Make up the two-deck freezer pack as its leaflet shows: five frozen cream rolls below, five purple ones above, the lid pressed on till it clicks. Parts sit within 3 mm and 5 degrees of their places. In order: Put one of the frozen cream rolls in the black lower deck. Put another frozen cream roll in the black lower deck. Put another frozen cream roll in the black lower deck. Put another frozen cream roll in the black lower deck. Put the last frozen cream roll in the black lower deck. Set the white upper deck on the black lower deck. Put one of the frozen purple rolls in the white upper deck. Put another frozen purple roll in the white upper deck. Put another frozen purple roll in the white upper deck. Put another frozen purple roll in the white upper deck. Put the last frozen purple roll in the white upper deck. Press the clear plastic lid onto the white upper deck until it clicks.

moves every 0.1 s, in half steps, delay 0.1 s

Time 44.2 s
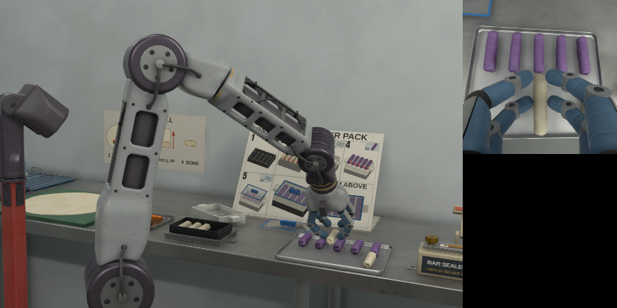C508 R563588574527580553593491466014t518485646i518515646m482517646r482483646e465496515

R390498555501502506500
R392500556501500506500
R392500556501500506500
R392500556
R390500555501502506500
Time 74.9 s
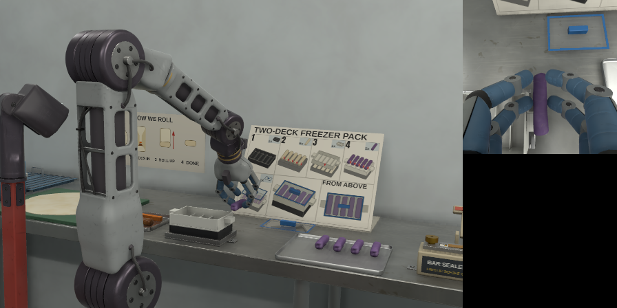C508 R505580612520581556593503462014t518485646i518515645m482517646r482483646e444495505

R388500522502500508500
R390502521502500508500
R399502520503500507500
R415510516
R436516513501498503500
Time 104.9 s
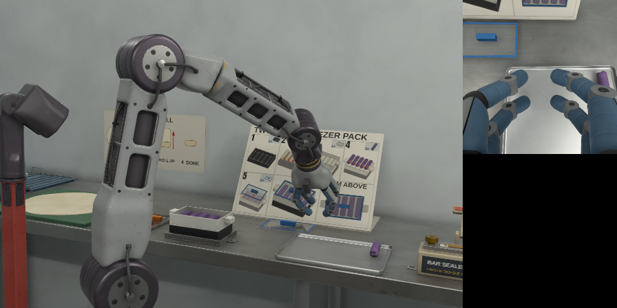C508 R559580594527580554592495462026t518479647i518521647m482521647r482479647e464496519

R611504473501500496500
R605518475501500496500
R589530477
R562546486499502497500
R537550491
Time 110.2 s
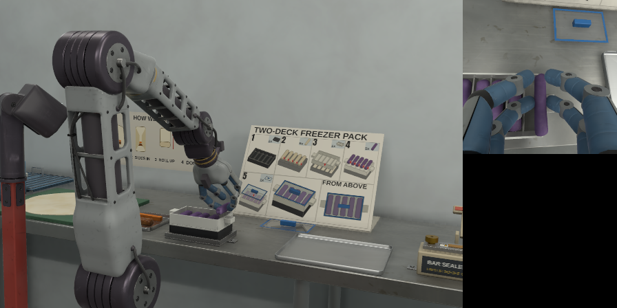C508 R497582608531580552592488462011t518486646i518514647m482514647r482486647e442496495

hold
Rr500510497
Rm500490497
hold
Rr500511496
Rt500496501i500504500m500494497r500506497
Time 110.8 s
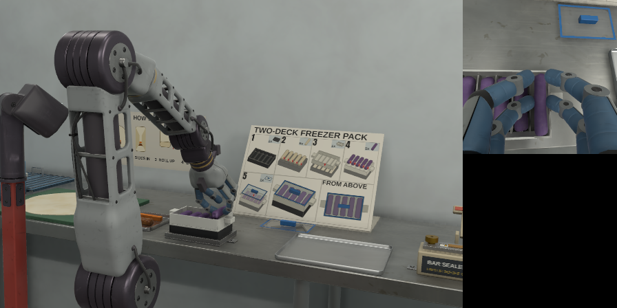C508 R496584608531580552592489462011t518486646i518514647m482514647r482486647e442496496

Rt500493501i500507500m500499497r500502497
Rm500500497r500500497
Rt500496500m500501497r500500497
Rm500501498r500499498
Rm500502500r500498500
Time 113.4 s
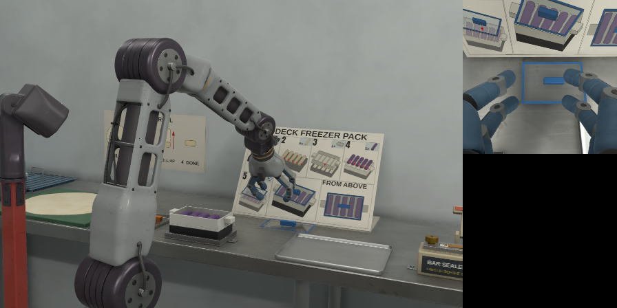C508 R534580634526578557593497462056t518464647i518536647m482536647r482464647e461496527

R552544534503502502500
R530546520
R513538509503500499500
R505526503
R500514500
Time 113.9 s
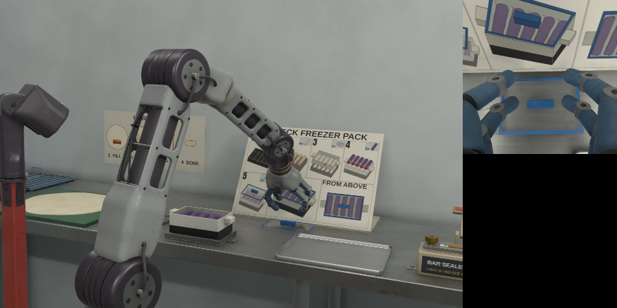C508 R543590640525577559593499462056t518464647i518536647m482536647r482464647e472501538

hold
hold
hold
R500506500
R498516499
R498530499
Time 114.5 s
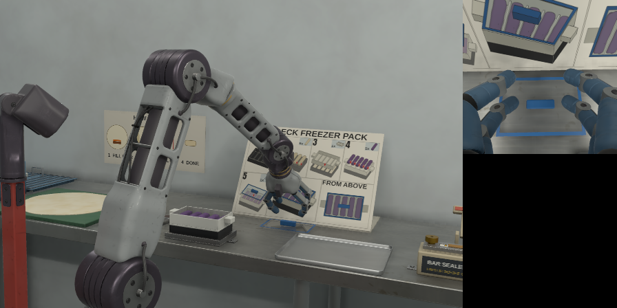C508 R543592640525577559593499462056t518464647i518536647m482536647r482464647e473501539

R498534499
R500530500
R500518500
R500510500
hold
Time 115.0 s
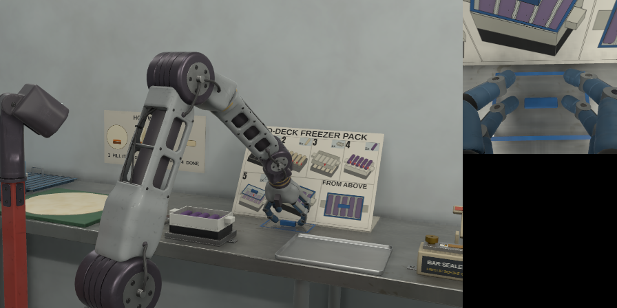C508 R543598640525577559593499462056t518464647i518536647m482536647r482464647e475502541

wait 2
Rt500504500i500497500m500497500r500504500
Rt500507500i500493500m500493500r500507500
Rt500510500i500490500m500490500r500510500
Rt500511500i500488500m500488500r500512500
Rt500511500i500488500m500492500r500512500
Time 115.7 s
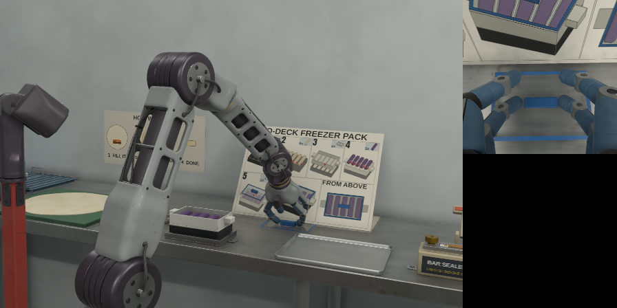C508 R543598640525577559593499462040t518472647i518529647m482529647r482471647e475502541

Rt500511500i500488500m500501500r500500499
Rt500501499i500498499m500494498r500505498
R502500501t500502498i500496498m500488497r500511497
R500492500t500504496i500492495m500482495r500518495
R500480500t500507497i500490496m500481495r500519495
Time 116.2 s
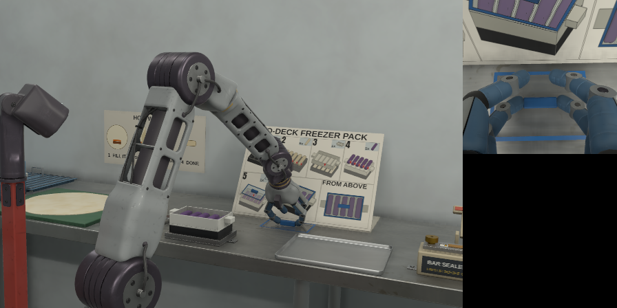C508 R543598640525577559593499462020t518482646i518518645m482528647r482472647e475502541

R498458499
R497440498
R486420493
R470416487
R446430477
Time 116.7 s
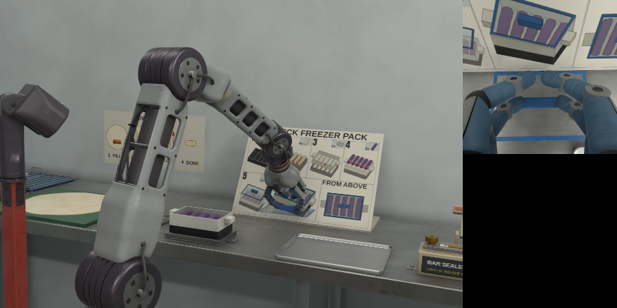C508 R541585639525577559593499462005t518488643i518509642m482528647r482473647e471500536

R427458466
R408482459
R399494453
R393500451
R393500451
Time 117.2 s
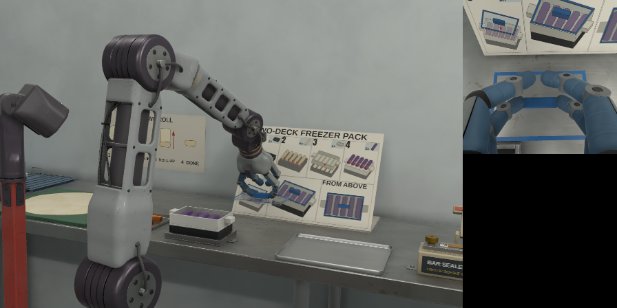C508 R521577630525576559592499462005t518488643i518509642m482527647r482473647e457495522

R392500453499500502500
R395500453
R398500455
R408502459
R422506466
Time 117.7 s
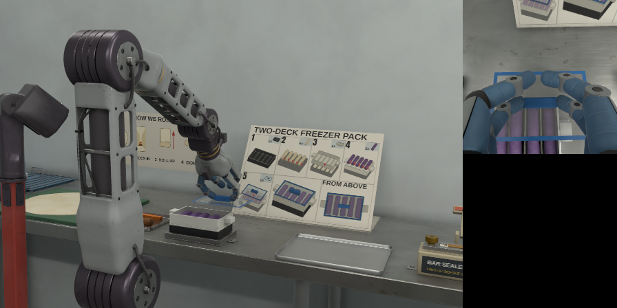C508 R495577618525576559592499462005t518488643i518509642m482527647r482473647e445495501

R439510472
R463514483
R481514492
R494510498
hold
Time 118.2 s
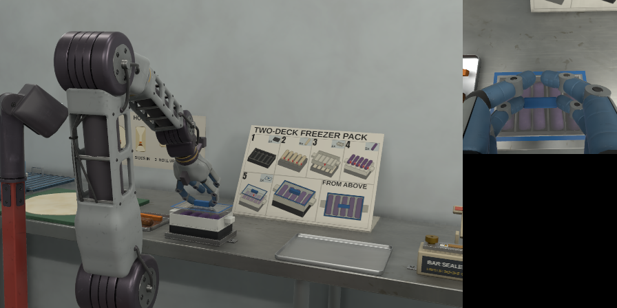C508 R484580613525577559592499462005t518488643i518509642m482527647r482473647e443496492

hold
hold
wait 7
R500502500
R500504500
R500508500
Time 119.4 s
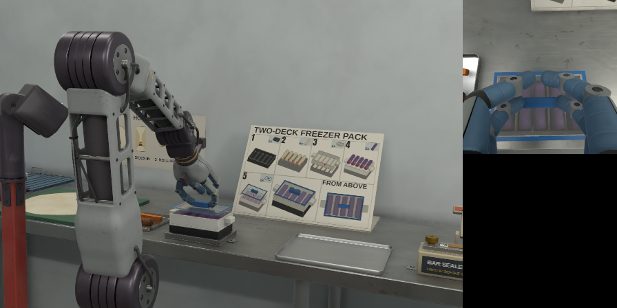C508 R484580613525577559592499462005t518488643i518509642m482527647r482473647e443496492

R500512500
R500514500
R500512500
R500512500
R500512500
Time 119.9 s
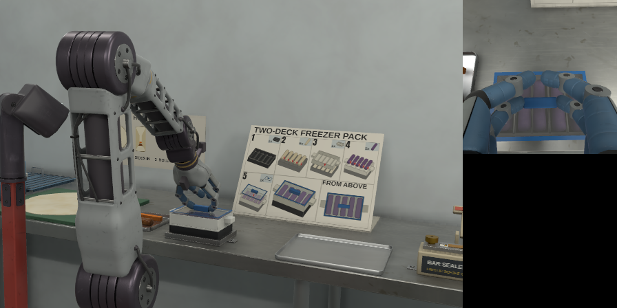C508 R484583613525577559592499462005t518488643i518509642m482527647r482473647e444496493

R500514500
R500516500r500518495
R500518500
hold
R500510500m500481495
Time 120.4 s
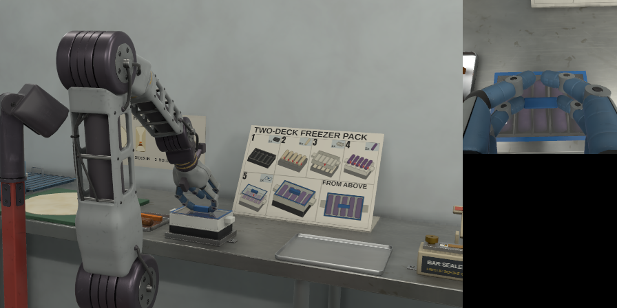C508 R483583613525576560592499462005t518488643i518509642m482528647r482473646e444496493

R500504500
R501500498
R501498498
R500498500
hold
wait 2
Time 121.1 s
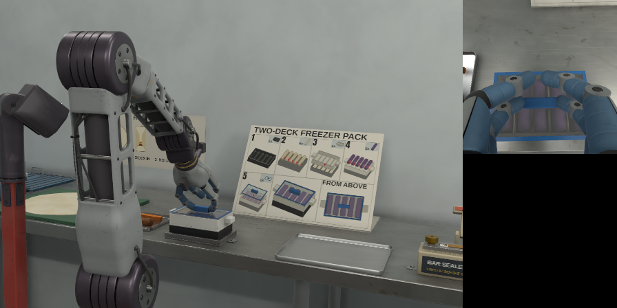C508 R484583613525577559592499462005t518488643i518509642m482528647r482473647e444496493

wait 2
Rt500496501i500505501m500486496r500514496
Rt500486503i500516504m500497499r500502499
R500498500502500501500t500478504i500525505m500507500r500493500
Rt500480502i500523503m500509500r500491500
Rm500509500r500490500
Rm500505500r500495500
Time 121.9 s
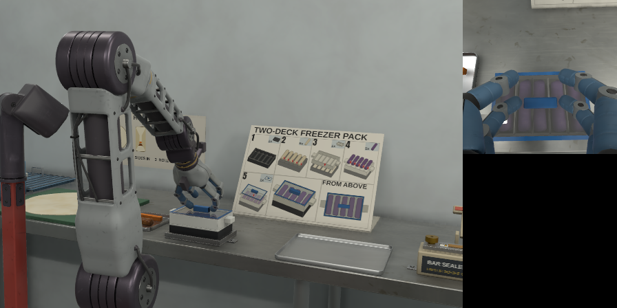C508 R484583613525576560592500462050t518466647i518532647m482534647r482467647e443496493

Rt500499500i500502500m500501500
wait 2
R500490500
R499476497
R497448493
R494428487
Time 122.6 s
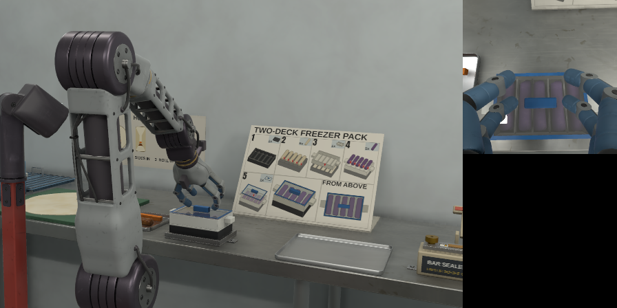C508 R484581613525576560593500462057t518464646i518536646m482537647r482463647e443496492

R489418473
R484424463
R483436460
R487450465
R491466477
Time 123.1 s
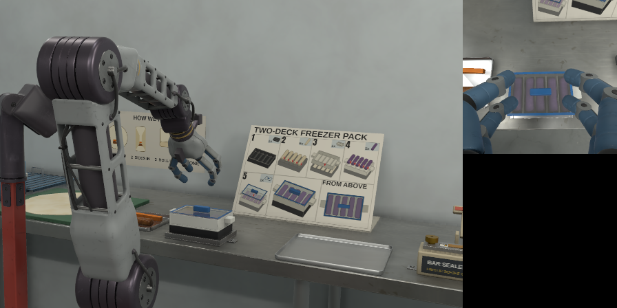C508 R481563606525576560592500462056t518464646i518536646m482537647r482463647e440500479

R493480486
R497492493
hold
hold
hold
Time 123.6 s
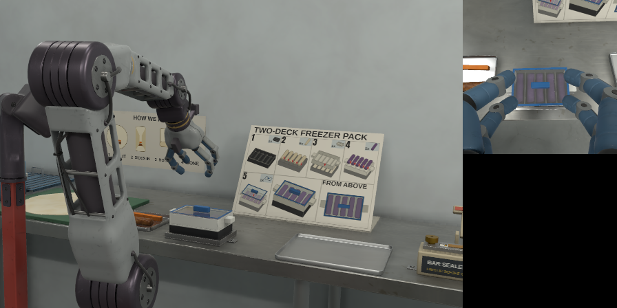C508 R479558602525576560593500462056t518464646i518536646m482537647r482463647e439501474

hold
hold
hold
hold
hold
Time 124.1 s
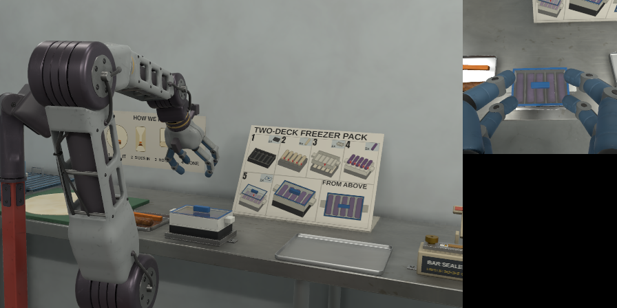C508 R479558602525577560592500462056t518464646i518536646m482537647r482463647e439501474

hold
hold
hold
hold
hold
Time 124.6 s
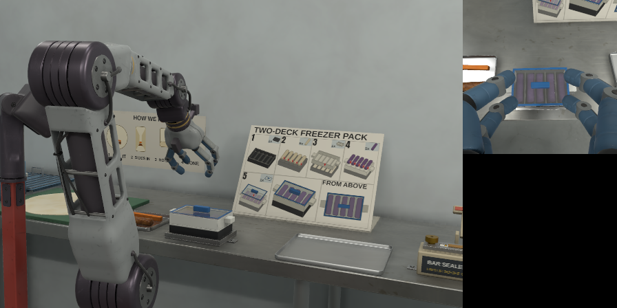C508 R479558602525577560592500462056t518464646i518536646m482537647r482463647e439501474

done
